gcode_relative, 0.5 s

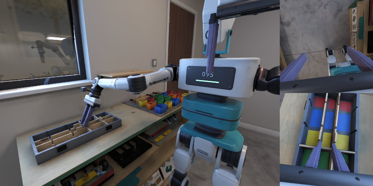R 517 -549 69, 47 -1 -88, -2 -100 0, 31. L 414 150 413, 0 0 -100, 0 -100 0, 128. Base. Camera 793 185 443, -70 -67 -26, -69 73 -2

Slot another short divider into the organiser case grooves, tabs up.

T1 G91 G1 X-2.4 Y0.5 Z3.6 A0.0 B-0.1 C0.0 S41.8
